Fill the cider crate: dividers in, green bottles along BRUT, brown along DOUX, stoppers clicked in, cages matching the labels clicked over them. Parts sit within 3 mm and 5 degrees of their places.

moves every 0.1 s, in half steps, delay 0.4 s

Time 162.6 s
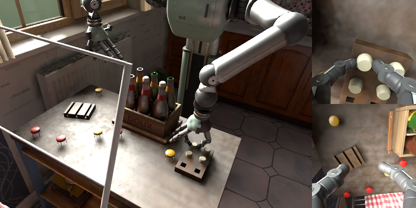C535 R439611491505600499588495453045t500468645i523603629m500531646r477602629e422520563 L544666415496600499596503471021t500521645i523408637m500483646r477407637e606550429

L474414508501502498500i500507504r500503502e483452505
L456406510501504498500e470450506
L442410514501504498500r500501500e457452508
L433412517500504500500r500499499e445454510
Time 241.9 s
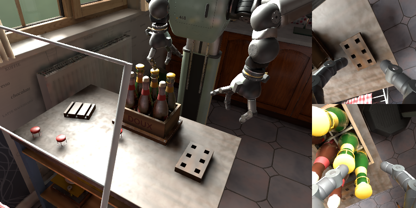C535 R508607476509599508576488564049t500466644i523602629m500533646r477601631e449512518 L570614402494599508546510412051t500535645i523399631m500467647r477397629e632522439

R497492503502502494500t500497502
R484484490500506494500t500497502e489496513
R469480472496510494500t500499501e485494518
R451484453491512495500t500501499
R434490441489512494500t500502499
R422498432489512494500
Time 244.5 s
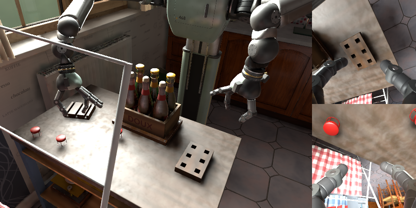C535 R423639425514592462597495523051t500465645i523602630m500533646r477601631e432545523 L570614402494600508546510412051t500535645i523399631m500467647r477397629e632522439

R491544501494506500500
R499524502
hold
hold
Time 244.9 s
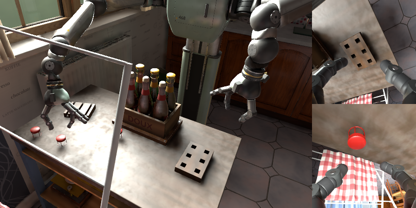C535 R409656423511589456599496515051t500465645i523602630m500533646r477601631e434560519 L570614402495600508546510412051t500535645i523399631m500467647r477397629e632522439

hold
hold
hold
R503496503
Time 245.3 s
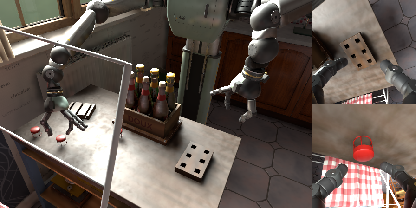C535 R407663422510588453599496513051t500465645i523602630m500533646r477601631e436565519 L570613402494599508546510412051t500535645i523399631m500467647r477397629e632522439

hold
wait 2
R502512505t500504500m500497500r500502498
R502526507499500502500t500505500m500493500
R502532507t500506499m500494500
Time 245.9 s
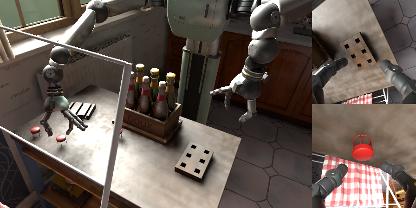C535 R408662422509588453599496513051t500465645i523602630m500533646r477601631e436565519 L570614402494599508546510412051t500535645i523399631m500467647r477397629e632522439

R501528504t500506499m500495500
R503516503t500506500m500495500
hold
Rt500501500r500502498
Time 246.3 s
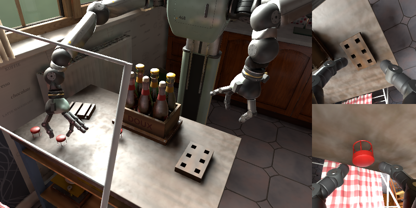C535 R408666423509588453599497513044t500468645i523602630m500529646r477600631e436567519 L570614402494599508546510412051t500535645i523399631m500467647r477397629e632522439

Rt500504499i500498501m500492498r500501499
Rt500508497i500495504m500487496r500497502
Rt500509497i500494505m500487496r500494505
Rt500510497i500494505m500487496r500493505
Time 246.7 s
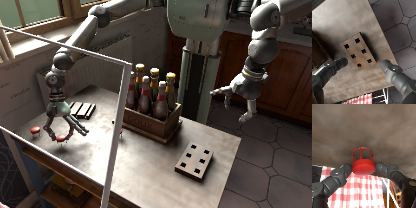C535 R408669423509588453599497513035t500473645i523602630m500525647r477600631e438570518 L570614402494599508546510412051t500535645i523399631m500467647r477397629e632522439

Ri500494505r500495503
R503494503t500509498i500493505r500496502
R503476503i500493505r500494504
R509456505500502500500i500494504r500493504
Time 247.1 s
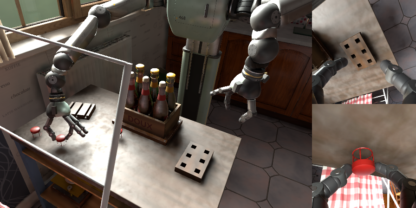C535 R408669423509588453599497513032t500473644i523598633m500523646r477595635e438570518 L570614402494599508546510412051t500535645i523399631m500467647r477397629e632522439

R528436512i500495503r500493504
R550424515500504500500
R565422519i500497502r500496502
R579424522501504498500i500497502r500496502
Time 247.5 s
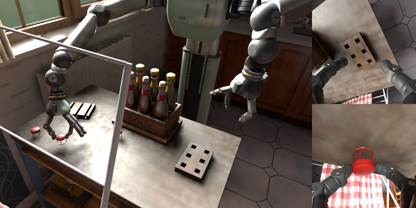C535 R408666423508588453599497512032t500474645i523590639m500523646r477588640e437569518 L570614401494599508546510412051t500535645i523399631m500467647r477397629e632522439

R584428521501504498500e484450528
R586432522501504498500i500499500e491452518
R588432522503504499500
R588430522502504501500
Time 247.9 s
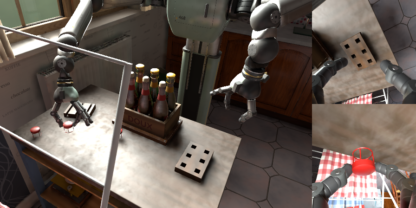C535 R419651426507588452599497510032t500474645i523586642m500523646r477582644e428556528 L570613402494599508546510412051t500535645i523399631m500467647r477397629e632522439

R586434522500504500500i500498501r500499500
R586434522501504498500
R586432522501504498500i500496502r500499500
R586432522500504500500e515460488
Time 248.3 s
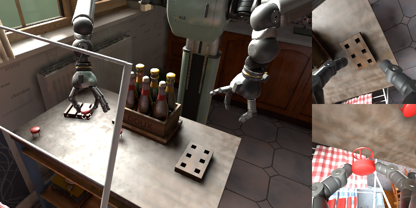C535 R438636430506588453600497506032t500474645i523583643m500523646r477579645e425545534 L570613402494599508546510412051t500535645i523399631m500467647r477397629e632522439

R588434522500504500500e522456480
R588434522503504499500
R589438523503504499500
R594442522500504500500
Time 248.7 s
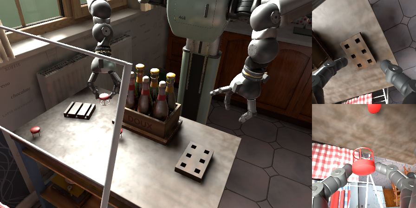C535 R457621434504588452600497502032t500474645i523581644m500523646r477578645e425537536 L570614402495599508546510412051t500535645i523399631m500467647r477397629e632522439

R596448523500506500500
R599454526e546458459
R601466527500504500500e551460457
R599478526500504500500e557468452
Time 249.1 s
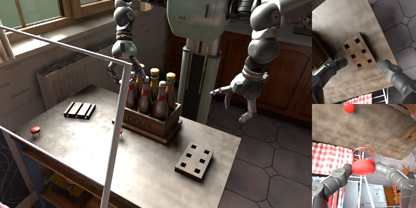C535 R476608439503588453600497499032t500474645i523580644m500523646r477578645e430528532 L570614402494599508546510412051t500535645i523399631m500467647r477397629e632522439

R589490523503504499500
R570498518503504499500
R542510513
R518516509498502499500
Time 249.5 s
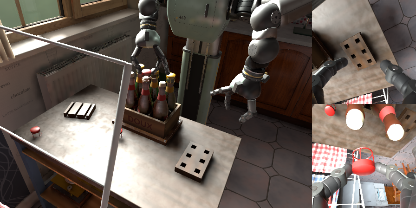C535 R494600443501588453600497496032t500474645i523580644m500523646r477578645e439519524 L570614401494599508546510412051t500535645i523399631m500467647r477397629e632522439

R504510506
R501502504
hold
hold
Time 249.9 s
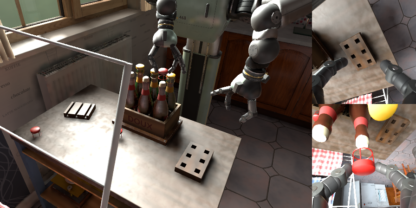C535 R510600447499589454600497493032t500474645i523580644m500523646r477578645e449516515 L570614401494599508546510412051t500535645i523399631m500467647r477397629e632522439

hold
hold
R497498503
R497500503
R497500503
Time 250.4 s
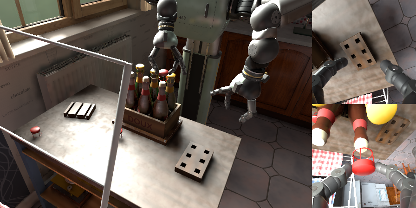C535 R511601447499588453600497492032t500474645i523580644m500523646r477578645e449517515 L570614402494599508546510412051t500535645i523399631m500467647r477397629e632522439

hold
hold
hold
R499512502
